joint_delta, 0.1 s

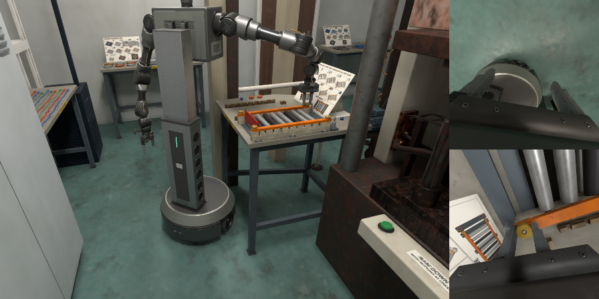R joints 11 77 -31 81 -69 -9 49, 331 -654 947, 0 0 -100, -58 82 0, 30. L joints 1 29 -122 44 15 -18 -145, -22 384 562, 0 0 -100, 98 18 0, 110. Torso joints 926. Base. Camera -1402 -974 1549, 78 41 -48, 45 -89 -2

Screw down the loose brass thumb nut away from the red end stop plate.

R488495521499492493658470
